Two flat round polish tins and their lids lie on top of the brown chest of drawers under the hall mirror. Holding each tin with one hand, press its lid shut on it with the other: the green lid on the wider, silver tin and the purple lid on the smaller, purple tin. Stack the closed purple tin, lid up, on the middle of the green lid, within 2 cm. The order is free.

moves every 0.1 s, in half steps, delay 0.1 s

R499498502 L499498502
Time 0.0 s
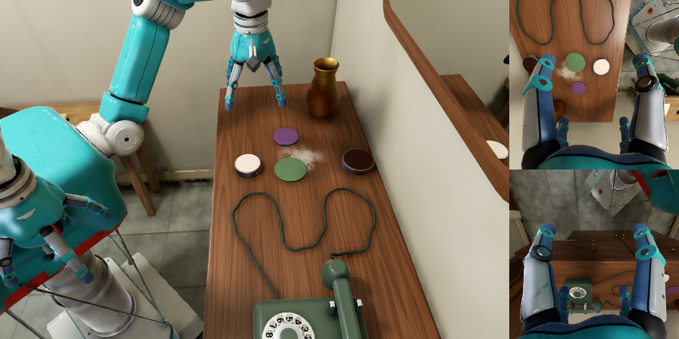C548 R426608312500600500568500573126t500427623i572500623m500572623r428500623e364569276 L496603396501600500432501427126t500573623i573500623m500427623r427500623e445575441

Le509508505
Le522520511
Le529526513
L498498499e530528511
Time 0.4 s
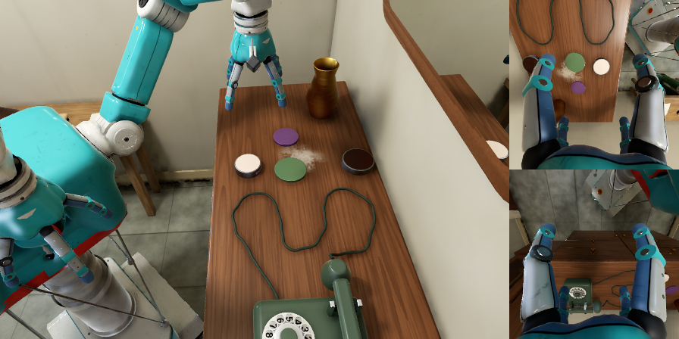C548 R426608312500600500568500573126t500427623i572500623m500572623r428500623e364569276 L496603396501600500431501427126t500573623i573500623m500427623r427500623e447577442

L498498499t500497500i497500500m500503500r503500500e529528509
R498500499504496493500 L500510500t500489500i489500500m500511500r511500500e517522512
R498502499510492482500 L500526500501500498500t500488500i488500500m500512500r512500500e509520518
R499508497515492473500 L500546500t500490500i490500500m500510500r510500500e513530525
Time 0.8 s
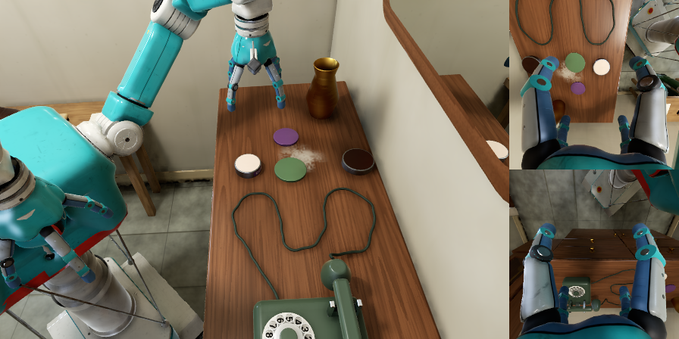C548 R426609312503600502567496574126t500427623i572500623m500572623r428500623e364569275 L496605396501600500432501427117t500565624i565500624m500435624r435500624e452583445

R501512498518492470500 L504562501501502498500t500496501i491500502m500509502r509500502
R504516499518490470500 L518578503499502497500t500505500i499500500m500501500r501500500
R504518499518490468500 L532586506499502497500t500502499i500500499m500500499r500500499
R504518499518492468500 L548584507501502498500t500499499
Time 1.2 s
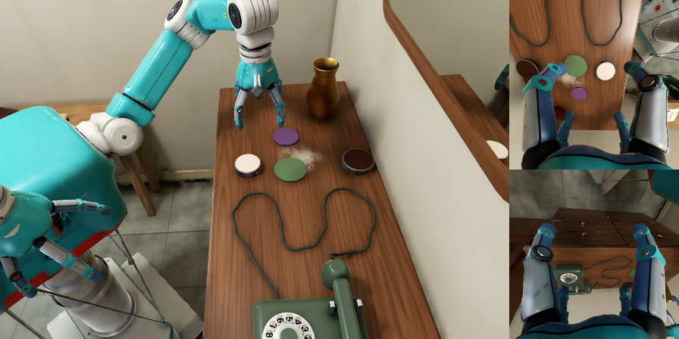C548 R427612312524596515558473577126t500427623i572500623m500572623r428500623e356570263 L499619397503600500431502428106t500562624i558500624m500442624r442500624e457592451

R503518499516492467500e463518451 L563576507501502496500t500495500i495500500m500505500r505500500
R503520499514492467500e462518453 L574566510t500480501i472500499m500528499r528500499
R504522499515492465500e466522454 L584556513t500498500i501500500m500499500r499500500e560580483
R507522498515492465500e469524457 L593548512501502498500e558580470
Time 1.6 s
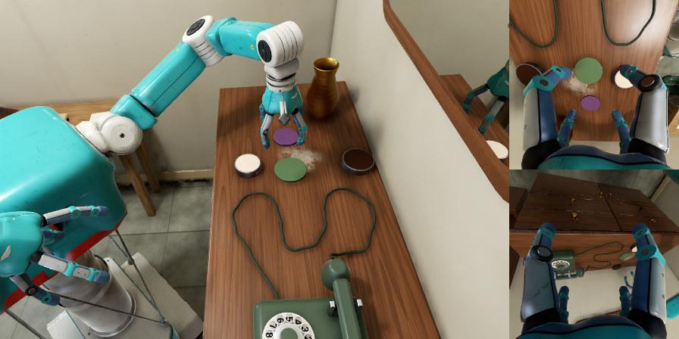C548 R429616312546584528544451575126t500427623i572500623m500572623r428500623e349574252 L513635399504600500430503428081t500550624i545500624m500455624r455500624e465605452

R505522497514492467500e469526463 L593536510501502496500e553566464
R503520499514492467500e472522468 L594532514501502496500
R504518501514494467500 L596532515499502496500
R506518500513494466500 L592532514t500501500
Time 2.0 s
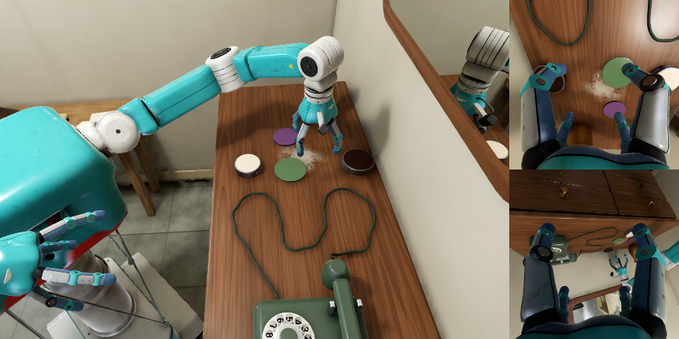C548 R431621312563567539525434571126t500427623i572500623m500572623r428500623e342579244 L534644402506600500430504429101t500557623i558500623m500442623r442500623e477620443

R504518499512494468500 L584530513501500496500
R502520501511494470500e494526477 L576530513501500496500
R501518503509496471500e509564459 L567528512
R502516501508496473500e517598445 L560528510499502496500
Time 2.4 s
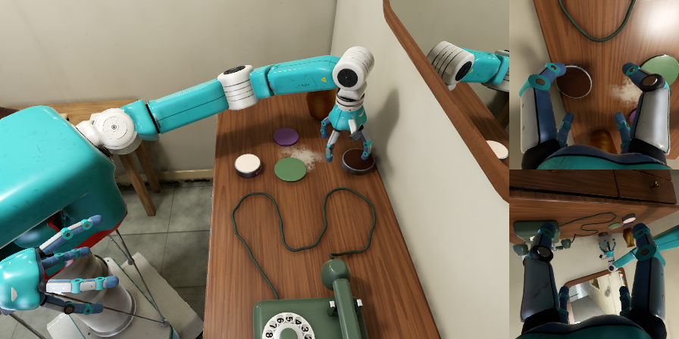C548 R432625312575547547506425566126t500427623i572500623m500572623r428500623e339583240 L551652405507600500429505429102t500558623i558500623m500442623r442500623e485625431

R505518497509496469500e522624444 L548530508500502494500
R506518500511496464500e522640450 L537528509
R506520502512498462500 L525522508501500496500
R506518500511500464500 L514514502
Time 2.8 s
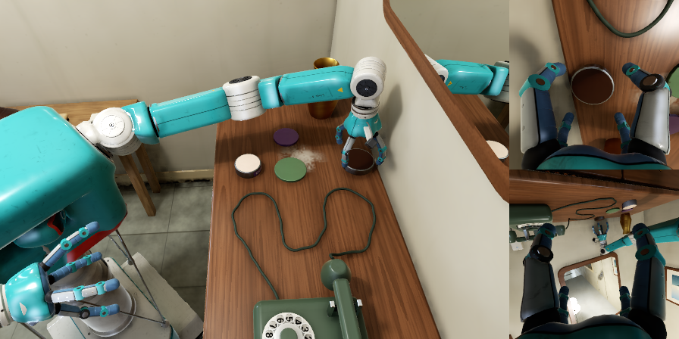C548 R434629312582525552486421559126t500427623i572500623m500572623r428500623e343607229 L561659406509600500429506430103t500558623i558500623m500442623r442500623e488626422

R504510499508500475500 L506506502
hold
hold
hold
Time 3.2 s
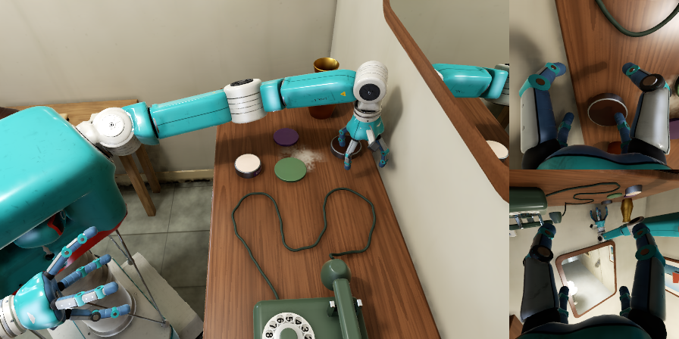C548 R435631312584510553475421556126t500427623i572500623m500572623r428500623e345628226 L562661406510599500429507430103t500558623i558500623m500442623r442500623e489627420

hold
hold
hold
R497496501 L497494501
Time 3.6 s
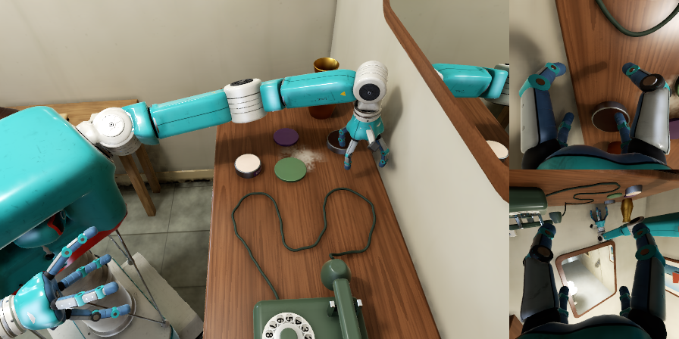C548 R435631312584511553475421556126t500427623i572500623m500572623r428500623e345628226 L562661406510599500429507430103t500558623i558500623m500442623r442500623e489627420

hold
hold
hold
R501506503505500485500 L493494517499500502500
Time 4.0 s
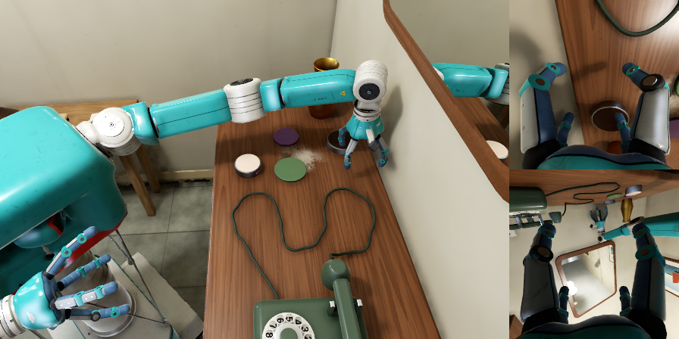C548 R435631312584511553475421556126t500427623i572500623m500572623r428500623e345628226 L562660406510599500429507430103t500558623i558500623m500442623r442500623e489627420

R504516501509500469500 L487494534499498504500
R506522500511500464500 L481494555500498506500
R508522500511500464500 L476496570500496508500
R508522502512500462500 L475498574500496508500
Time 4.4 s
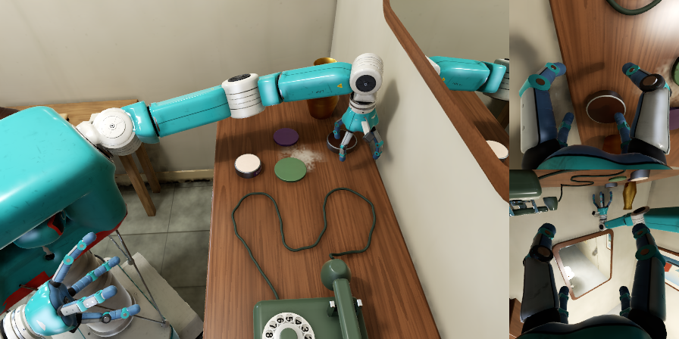C548 R436634311584490553459424551126t500427623i572500623m500572623r428500623e345649227 L559660415507600500430505429103t500558623i558500623m500442623r442500623e487626424

R506520502512502462500 L477502568500496508500
R506520500513504464500 L482506551500498508500
R506520500513504466500 L487504536500498506500
R504512501507502479500 L492500519
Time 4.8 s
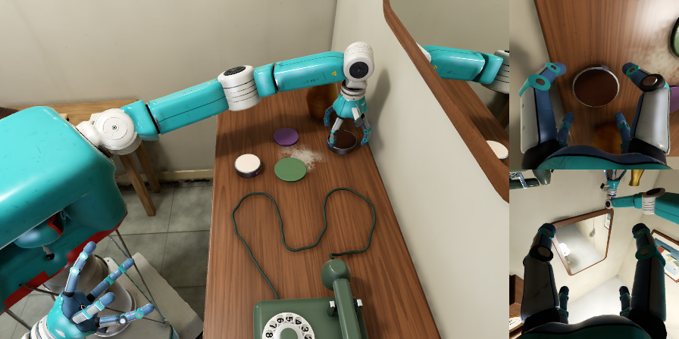C548 R438639311579463550441433545126t500427623i572500623m500572623r428500623e342680241 L555661427501600500431501428103t500558623i558500623m500442623r442500623e485626431

hold
R499498502501500498500 L500498500
hold
hold
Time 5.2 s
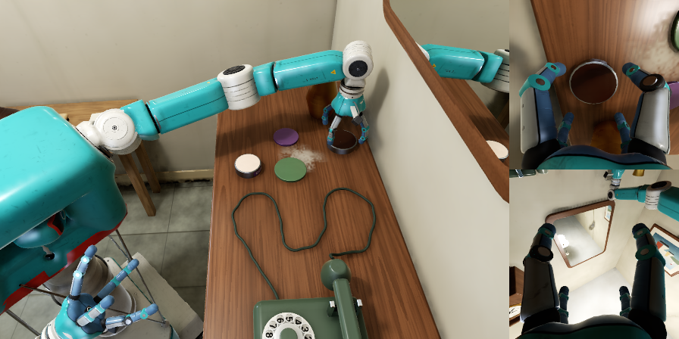C548 R438640311576457548437437544126t500427623i572500623m500572623r428500623e340690250 L554661429500600500431500427103t500558623i558500623m500442623r442500623e484626432

hold
hold
R498496499
hold
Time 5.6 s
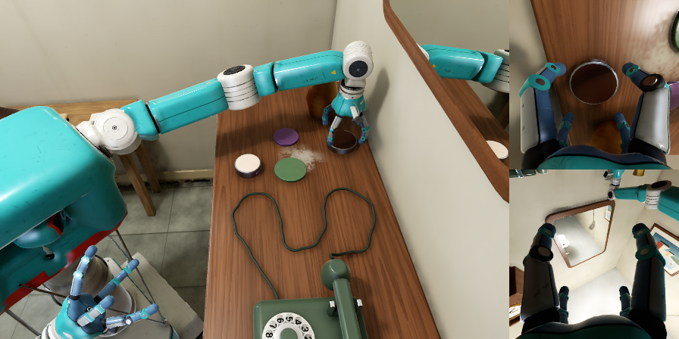C548 R438640311576457548436436544126t500427623i572500623m500572623r428500623e340690250 L554661429500600500431500427103t500558623i558500623m500442623r442500623e484626432

Re498508508
hold
R499500502501502496500 L498504499t500494500i495500500m500505500r505500500
R504510501505504483500 L501522498
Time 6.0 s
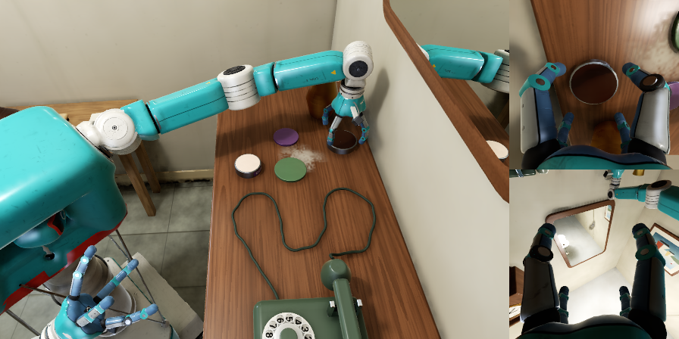C548 R438640311576457549436437544126t500427623i572500623m500572623r428500623e340691251 L554661429500600500431500427102t500558623i558500623m500442623r442500623e484626432

R506518500511504470500 L500536500
R508522500513504464500 L500534500i495500500m500505500r505500500
R508522500513506464500e504546595 L500522500i495500500m500505500r505500500
R508520500513506464500 L500510500t500499500i495500500m500505500r505500500
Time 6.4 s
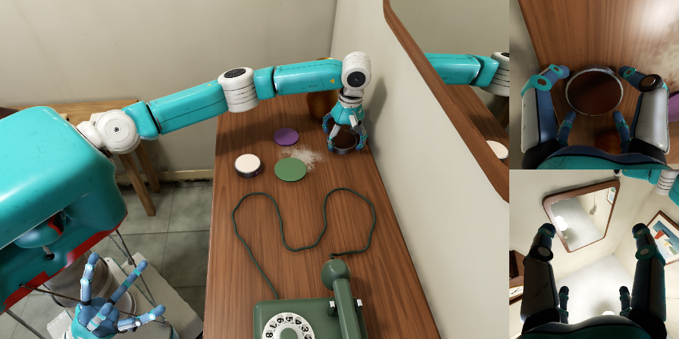C548 R440644311566438542425448542126t500427623i572500623m500572623r428500623e339702266 L555668428500600500431500427091t500552623i552500623m500448623r448500623e484629434

R508518500513508464500 Lt500497500i495500500m500505500r505500500
R508516500515508465500 Lt500497500i495500500m500505500r505500500
R506512502514508467500 Lt500496500i495500500m500505500r505500500
R504508501511508470500 Lt500497500i495500500m500505500r505500500
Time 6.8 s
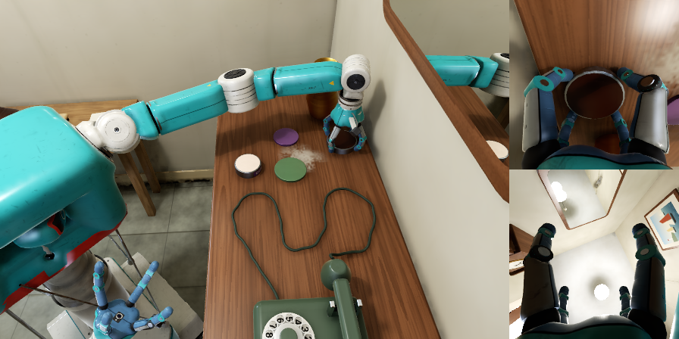C548 R441648311550419531416464541126t500427623i572500623m500572623r428500623e343707284 L555669428500600500431500427082t500550623i546500623m500454623r453500623e484629434

R502502501509506478500e527494529 Lt500497500i500500499m500505500r499500500
R499498502505502489500 Lt500496500i501500500m500499500
Lt500499500i498500500m500502500r502500500
Lt500494500i489500500m500511499r512500499
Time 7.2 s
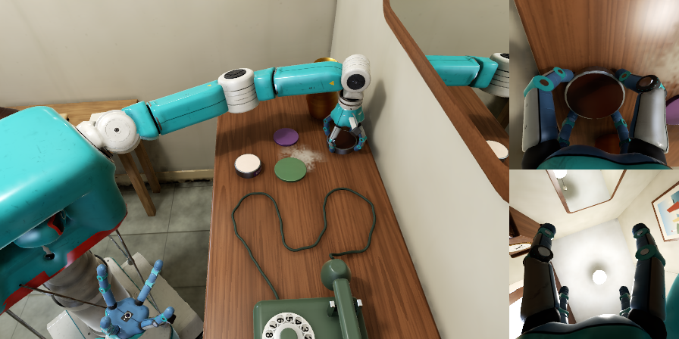C548 R441648311540412525414473543126t500427623i572500623m500572623r428500623e348706291 L555669428500600500431500427079t500547623i547500623m500454623r453500623e484629434

R497498501500500500500 Lt500488498i480500497m500520496r520500497
Lt500485498i477500496m500523495r523500496
hold
Rt500506500i494500500m500494500r506500500 L499492502
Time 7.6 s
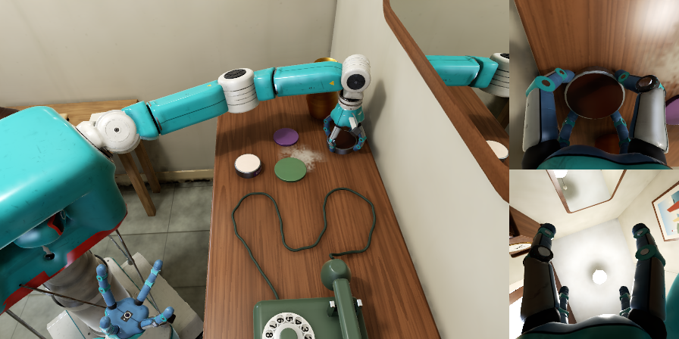C548 R441648311540412525414473543126t500427623i572500623m500572623r428500623e348706292 L555669428500600500431500427076t500546623i544500623m500456623r455500623e484629434

R500496500t500512500i488500500m500488500r512500500 L499480502497502501500
Rt500511500i489500500m500489500r511500500 L498464499494504505500
Rt500509499i491500499m500491499r509500499 L494442494494506505500
Rt500499500i498500500m500498500r502500500 L484430483494508505500
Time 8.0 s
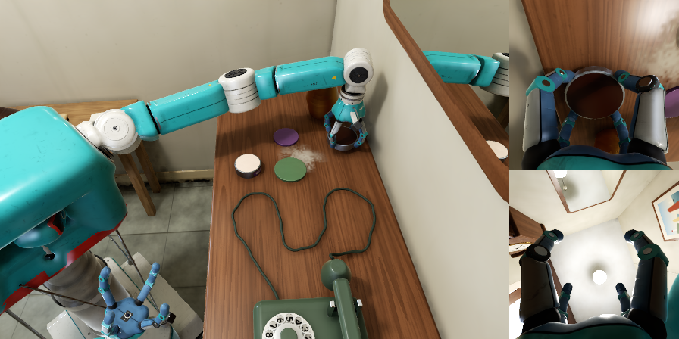C548 R441648311540412525414473543108t500439623i561500624m500561624r439500624e348706291 L555664428498600498430497429076t500546623i544500623m500457623r455500623e485628432

Rt500494500 L464432466496508505500
Rt500499500i498500500m500498500r502500500 L446446445496506505500e478478545
Rt500504500 L430466434494506506500e470480558
R497498501t500507500 L424484426494506506500e467480553
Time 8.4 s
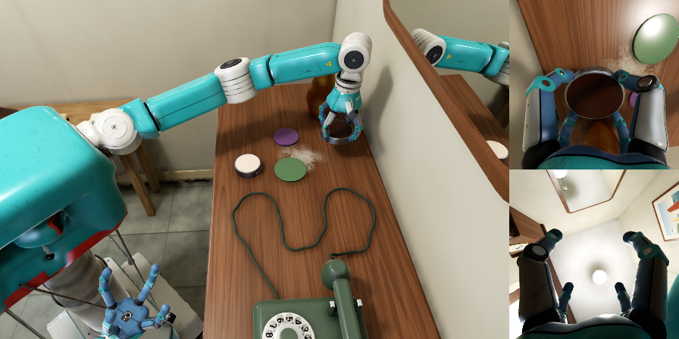C548 R441648311540412525414473543107t500438623i558500623m500558623r442500623e348706292 L546652419495600495427493433076t500546623i544500623m500457623r455500623e483622434

Rt500506501i493500501m500493501r507500501 L423492424494506506500
Rt500500499i499500500m500499500r501500500 L422490421493506508500
Rt500501500i496500500m500496500r504500500 L422490421493508508500
Rt500500499i503500499m500503499r497500499 L424490422492508506500
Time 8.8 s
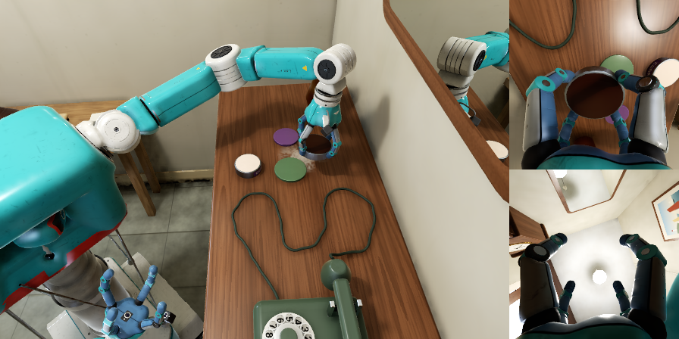C548 R441648311540412525414473543098t500443623i554500624m500554624r446500624e348706292 L530650402489599491424486437076t500546623i544500623m500457623r455500623e477618443

L424490422492506506500
L424490422494506506500
L424490420494508506500
L424488422494506506500
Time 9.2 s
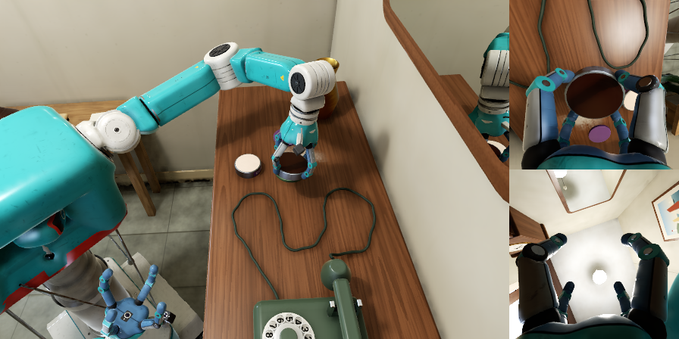C548 R441648311540412525414473543099t500444623i556500623m500556623r444500623e348706292 L514649385485598488421481442076t500546623i544500623m500457623r455500623e477618444

L423488424492506506500
L426490423492508506500
L426490423494508506500
L426490423494506506500
